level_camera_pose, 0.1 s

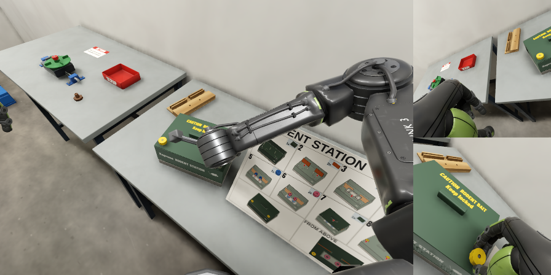R 41 502 344, -1 100 1, 36 -1 93, 16, tips 12 30 123, 25 62 124, 9 61 124, -10 40 61, -21 40 55. L -405 288 260, -1 100 0, -15 0 -99, 11, tips 15 -29 124, 15 -65 126, 6 -44 74, -10 -40 66, -21 -39 59. Base. Camera 622, 0 76 65, 100 0 0
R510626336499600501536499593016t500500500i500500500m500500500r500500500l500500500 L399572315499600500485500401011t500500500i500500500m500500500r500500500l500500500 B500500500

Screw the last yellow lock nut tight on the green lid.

R510625336500600501572499569002t508525491i496489496m496490496r500500498l500500498 L399572315499600500485500401010l501500499
